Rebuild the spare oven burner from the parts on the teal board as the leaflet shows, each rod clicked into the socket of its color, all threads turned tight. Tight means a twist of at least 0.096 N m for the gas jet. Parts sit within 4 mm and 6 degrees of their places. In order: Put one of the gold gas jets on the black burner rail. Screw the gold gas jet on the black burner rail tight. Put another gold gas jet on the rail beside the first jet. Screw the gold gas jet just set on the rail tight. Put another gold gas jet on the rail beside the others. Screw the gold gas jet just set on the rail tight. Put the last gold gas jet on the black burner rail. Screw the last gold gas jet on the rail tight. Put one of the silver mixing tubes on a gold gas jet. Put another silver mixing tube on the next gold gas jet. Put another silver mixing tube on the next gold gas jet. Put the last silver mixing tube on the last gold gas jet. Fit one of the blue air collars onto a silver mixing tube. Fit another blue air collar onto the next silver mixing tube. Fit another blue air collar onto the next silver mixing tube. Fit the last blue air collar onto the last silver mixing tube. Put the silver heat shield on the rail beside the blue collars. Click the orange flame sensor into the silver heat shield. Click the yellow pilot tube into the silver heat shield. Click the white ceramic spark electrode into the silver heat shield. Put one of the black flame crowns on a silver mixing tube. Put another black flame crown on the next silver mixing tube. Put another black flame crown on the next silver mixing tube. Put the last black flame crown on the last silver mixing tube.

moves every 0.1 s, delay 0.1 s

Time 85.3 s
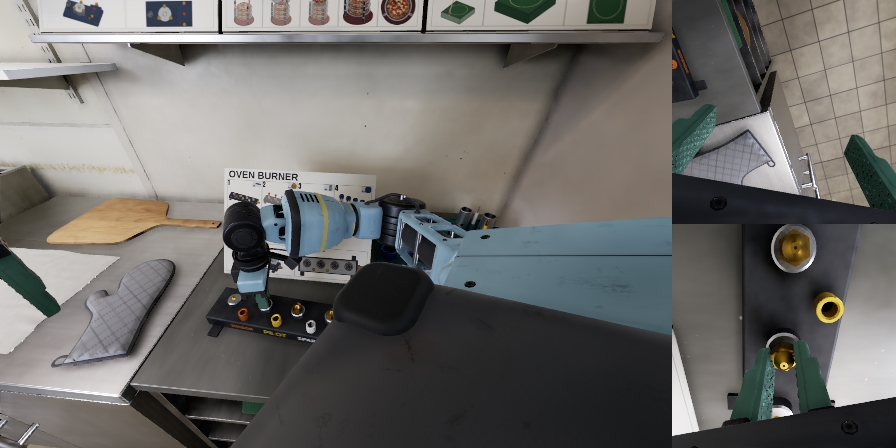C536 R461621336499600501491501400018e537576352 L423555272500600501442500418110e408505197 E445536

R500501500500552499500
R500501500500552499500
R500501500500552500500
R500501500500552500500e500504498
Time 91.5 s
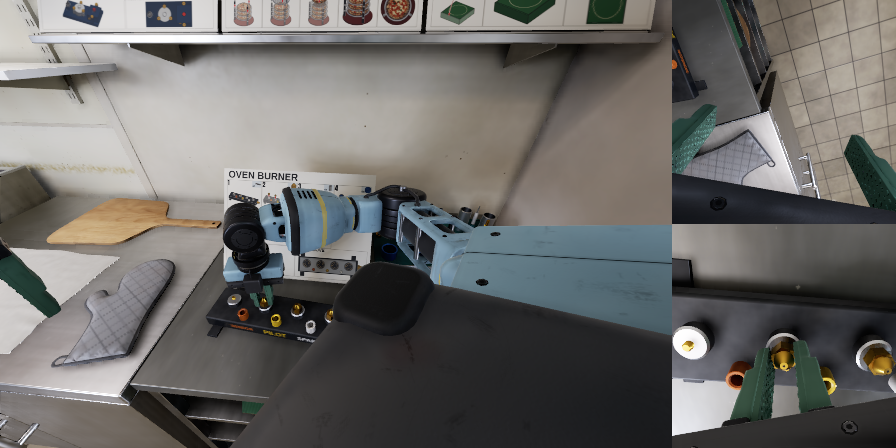C536 R461621336499600501600501491018e536572353 L423555272500600500442500418110e408505197 E445536

R500500500500552500500
R500500500500552499500e500502500
R500500500500553500500
R500500500500553500500
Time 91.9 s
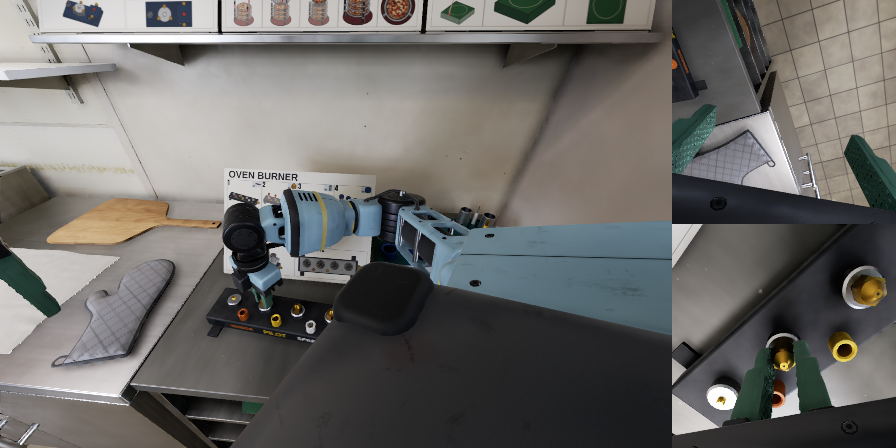C536 R461621336499600501563501423018e536574353 L423555272500600500442500418110e408505197 E445536

R500500500500553499500
R500500500500553500500
R500500500500552500500e500503499
R500500500500552500500
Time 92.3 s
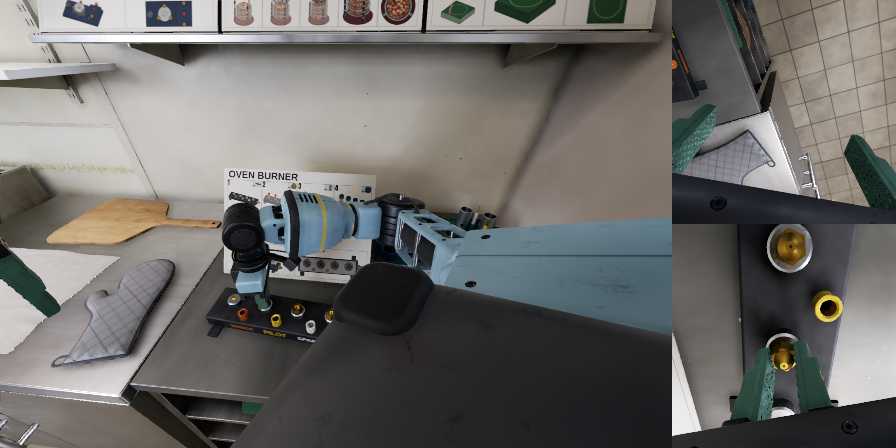C536 R461621336499600501488501401018e536576352 L423555272500600501442500418110e408505197 E445536

R500500500500552500500
R500500500500553500500
R500500500500553500500
R500500500500552500500e500504498
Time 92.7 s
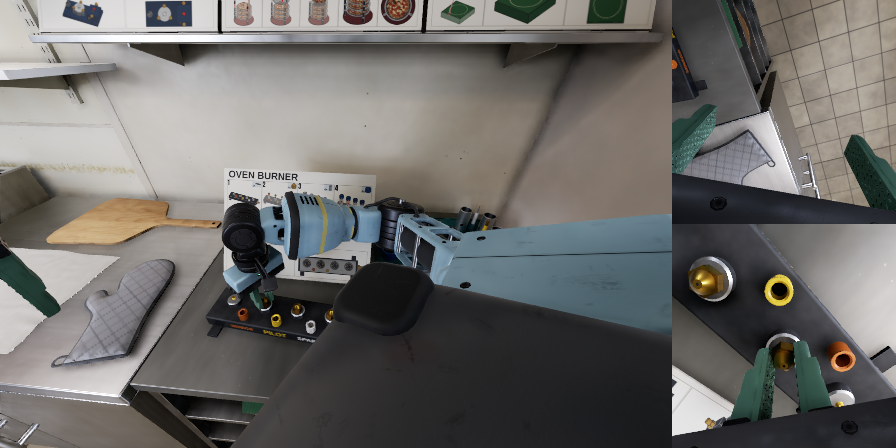C536 R461621336499600501421500439018e536579351 L423555272500600500442500418110e408505197 E445536

R500500500500552500500
R500500500500552500500
R500500500500553500500
R500500500500553500500
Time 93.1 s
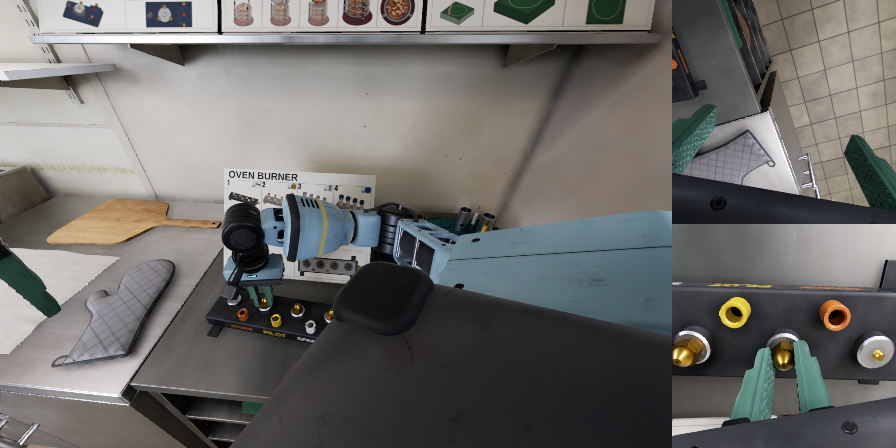C536 R461621337499600501401499514018e536582350 L423555272500600500442500418110e407505197 E445536

R500500500500553500500e499505498
R500500500500552500500
R500500500500549500510
R500500500499531500500
